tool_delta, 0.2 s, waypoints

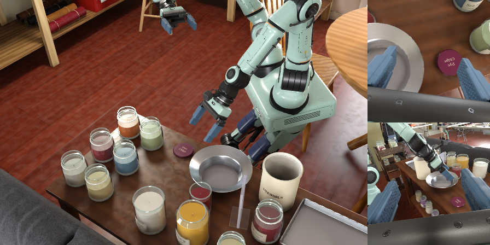R -26 740 1388, 38 7 -92, -92 -8 -39, 94. L 36 933 1009, -55 78 -29, -46 1 89, 94. Camera 1090, -2 66 75, 100 3 0

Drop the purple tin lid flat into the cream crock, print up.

R500500501 L475575590504503495500
